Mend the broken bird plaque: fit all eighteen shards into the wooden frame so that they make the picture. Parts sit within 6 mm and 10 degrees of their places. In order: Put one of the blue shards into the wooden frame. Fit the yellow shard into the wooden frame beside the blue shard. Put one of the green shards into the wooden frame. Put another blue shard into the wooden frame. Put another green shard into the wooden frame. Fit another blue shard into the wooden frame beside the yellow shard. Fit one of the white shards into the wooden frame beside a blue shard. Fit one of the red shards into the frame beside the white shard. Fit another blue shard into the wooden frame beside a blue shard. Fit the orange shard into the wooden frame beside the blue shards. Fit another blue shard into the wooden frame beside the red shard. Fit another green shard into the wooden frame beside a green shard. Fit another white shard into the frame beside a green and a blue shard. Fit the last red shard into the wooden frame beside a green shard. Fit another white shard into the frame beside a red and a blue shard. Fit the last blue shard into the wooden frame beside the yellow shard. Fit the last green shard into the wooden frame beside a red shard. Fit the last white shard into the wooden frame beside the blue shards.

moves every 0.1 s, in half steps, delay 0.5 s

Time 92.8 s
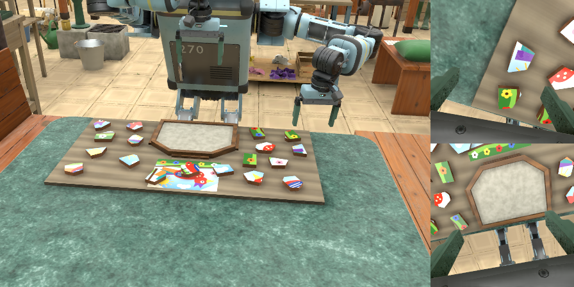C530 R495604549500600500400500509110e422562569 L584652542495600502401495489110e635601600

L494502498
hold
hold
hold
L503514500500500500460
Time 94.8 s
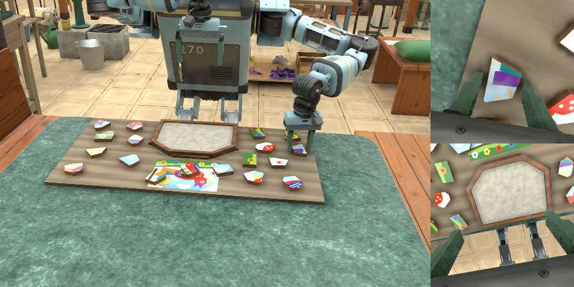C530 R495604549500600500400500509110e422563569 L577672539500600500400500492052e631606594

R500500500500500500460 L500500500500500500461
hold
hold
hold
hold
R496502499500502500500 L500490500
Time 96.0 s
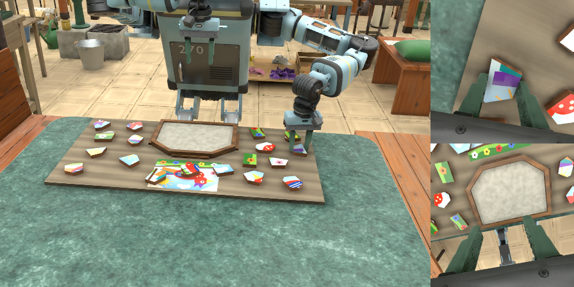C530 R494605549500600500400500510055e421563569 L577670539500600500400500492039e631606594

R422556478500532500500 L409494511500576500500
R423556479500532500500e439526519 L397500512500584500500
R423556479500532500500 L393500514500588500500
R422556478500532500500 L393500514500590500500
R422556478500532500500 L395500512500590500500e427508437
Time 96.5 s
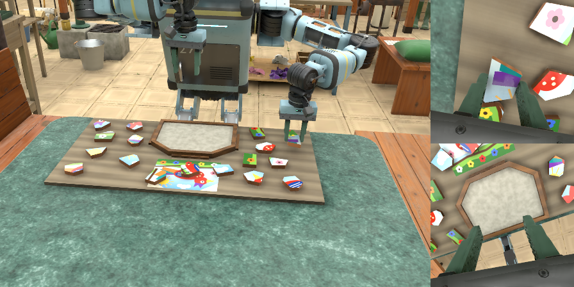C530 R480615545500600500404500529055e406569571 L568663540500600499402500518039e627605588

R423554479500532500500 L396500511500588500500e422502441
R423556479500534500500 L396500514500588500500e417504447
R422556478500534500500 L396500514499588502500e413502451
R423556479500532500500 L396500514500588500500
R423556479500532500500 L395498512500588500500
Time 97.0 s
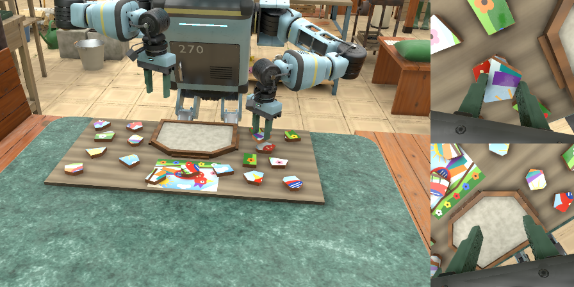C530 R459631540500600500418500557055e390578577 L540662544500600500446500584039e609609571

R423554476499532502500e469520526 L395498512500590500500
R422556478499532502500e473518525 L396500514500590500500
R423556479500532500500 L395500512500590503500
R429552481500530500500 L393500514500588503500
R442542482500524500500 L396500514500588500500
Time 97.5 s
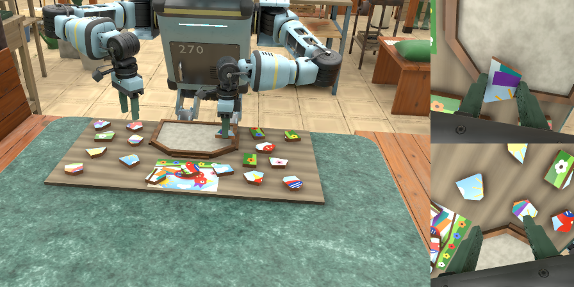C530 R437646534500600501440500580055e378586585 L511662548501600499528500596039e584609558

R456530486500518500500 L405500513498582499500
R472520492497512500500 L421498509499568502500
R487510497497506500500 L441498507499550502500
R496502499500502500500 L465500504499532502500
L482500503500518500500
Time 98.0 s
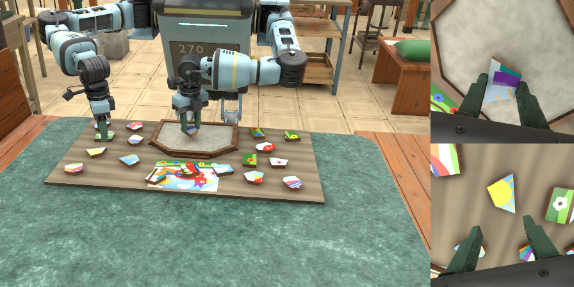C530 R417661529500600501466499594055e373592590 L482663552500600500591500543039e556607554

L493500499
hold
hold
hold
R502510501 L500508500499502502500e504498498
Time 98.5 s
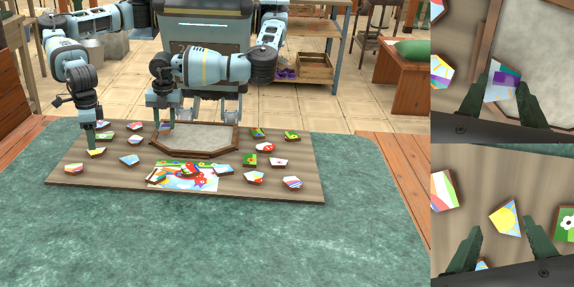C530 R411665527500600500473500596055e372594592 L465662554500600499600500494039e541606556

R500522503 L501516498e504502498
R499528502 L501518498502502501500e503506500
R499526502 L501516498
R500524500 L500516500
R500518500 L500516500
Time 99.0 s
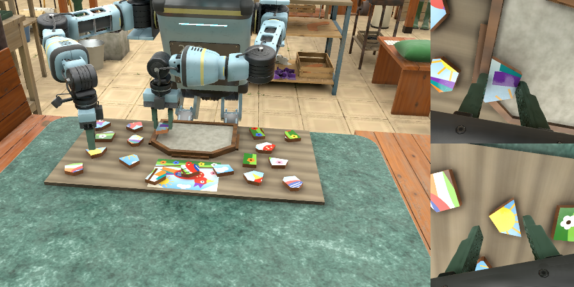C530 R411665527500600500473500596055e372594592 L464663554500600499600500492039e541606556

R500512500 L500512500
R500506500e503496497 L500508500
R500502500
hold
hold
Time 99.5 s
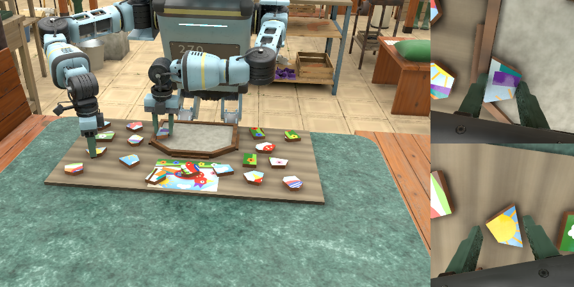C530 R411672528500600500473500596055e372597591 L465668554500600499600500491039e542608556

R500500500500500500460 L500500500500500500537
R500500500500500500460
R500500500500500500460
R500500500500500500460
R500500500500500500490
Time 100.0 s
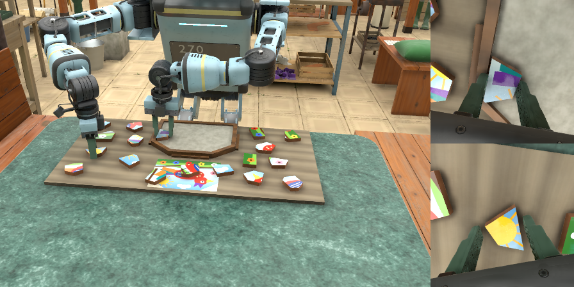C530 R411673528500600500473500596055e373596591 L465669554500600499600500491039e542608556

R500500500500500500490
R500492500500500500490 L500494500
R500476500 L500484500
R504464501499496502500 L504478498500496500500
R510462503500490500500 L512478495500492500500
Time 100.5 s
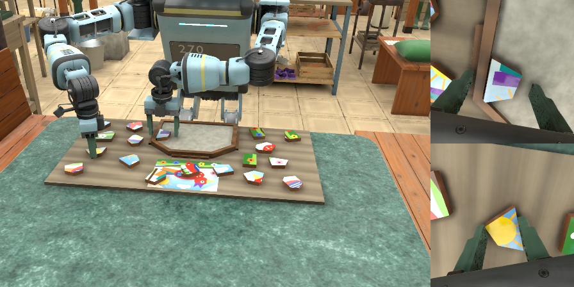C530 R411673528500600500473500596042e373596591 L465669554499600499600500491076e542608556

R523468507502476501500 L529482488500482500500
R538480511502460501500 L547488479500472500500
R556488514500444500500e514488483 L567494471500460500500
R571494519500430500500 L585498462500448500500
R578498522500422500500 L595500460501442498500
R581500522501420498500 L598502460501440498500
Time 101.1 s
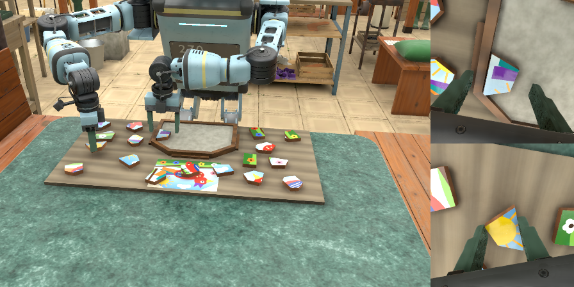C530 R412665528500600500468500595042e372593591 L467664553499600499600501496076e545606555

R580500521501418498500e535498469 L596502459500440500500e587498509
R578500522500418500500e537496469 L596502459500440500500e583494514
R580500524500418500500e540498469 L597502457500440500500e579496518
R581500522500418500500e547500467 L596502459501440498500
R581500522500418500500e550500466 L596502459501440498500
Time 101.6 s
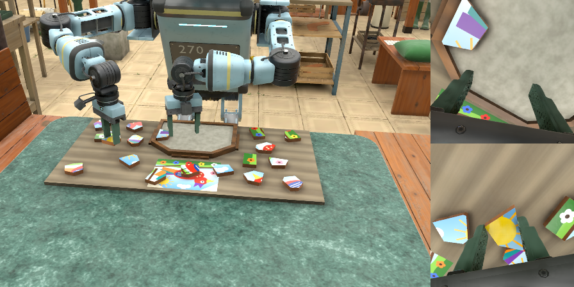C530 R430663533499600500418500558042e378593585 L488663544500600499592500540076e567607554

R581500522501418498500e550500469 L597502457500440500500
R572500520501426498500 L589502463500446500500
R559498517500438500500 L571500469500456500500
R544500514500454500500 L554502478500468500500
R528500508500472500500 L534500485498480499500
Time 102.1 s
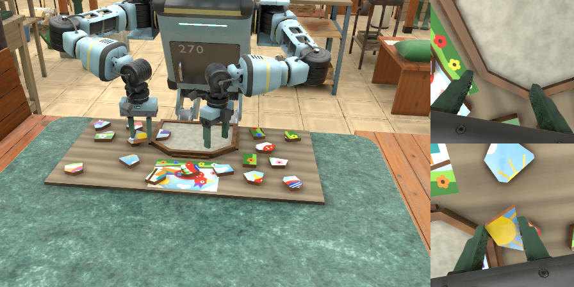C530 R453663538499600500401499483042e390592576 L514663532500600500555500584076e589606559

R515500505500484500500 L518500492498488499500
hold
R500500500
hold
hold
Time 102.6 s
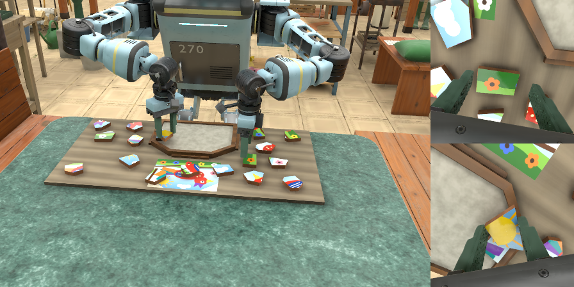C530 R469663543499600500427500432042e400593571 L535664523500600500515500599076e600606564

hold
hold
R498500499
L498500499
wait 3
R500508500 L501510498502500501500
R500516497502500501500 L501520498
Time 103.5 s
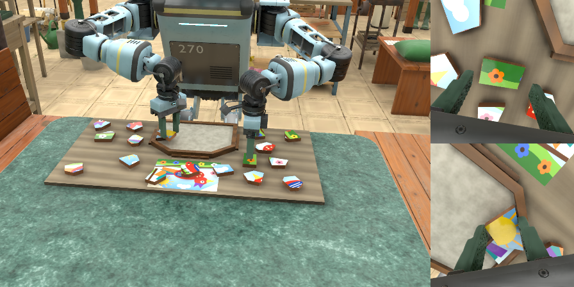C530 R470663543499600500430500428042e400593570 L536664522500600499512501599076e600606564

R500518497 L500526500
R500516500 L502526501
R500516500 L502522501
R500514500 L500516500
R500512500 L500512500
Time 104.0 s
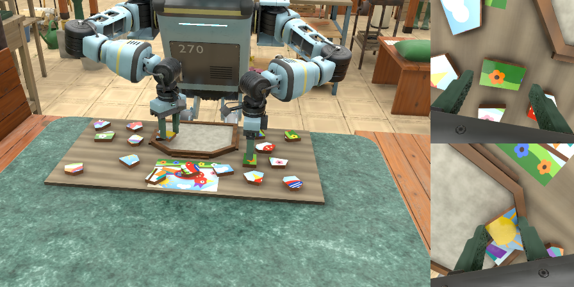C530 R470665543499600501430500428042e401594570 L536666522500600500512500599076e600607565

R500508500 L500506500
Re501494498 L500502500
hold
hold
hold
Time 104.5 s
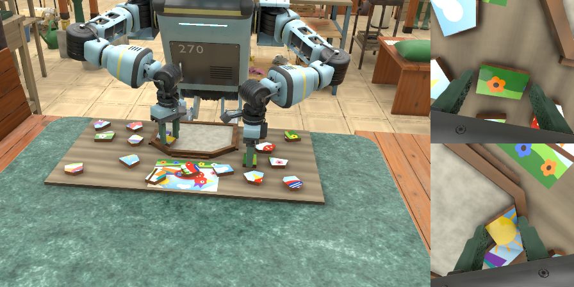C530 R470669543499600501430500428042e401596570 L536671522499600500512500599076e600610565

R500500500500500500517 L500500500500500500460
L500500500500500500460
L500500500500500500460
L500500500500500500490
L500498500500500500490
